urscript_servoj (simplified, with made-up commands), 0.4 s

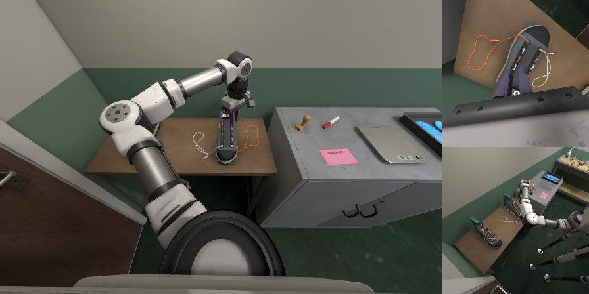R joints -46 99 81 101 79 97 80, 740 -49 183, 0 0 -100, -69 72 0, 14. Torso joints 615. Base. Camera 246 1 602, 63 1 -77, 1 -100 0
servoj([-0.7943, 1.7334, 1.4224, 1.7561, 1.3866, 1.6846, 1.3910])
rq_move(221)
set_torso([0.615])
set_base([0.000, 0.000, 0.0000])

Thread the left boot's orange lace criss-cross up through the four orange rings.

servoj([-0.6266, 1.6752, 1.4596, 1.6831, 1.4609, 1.6638, 2.0247])
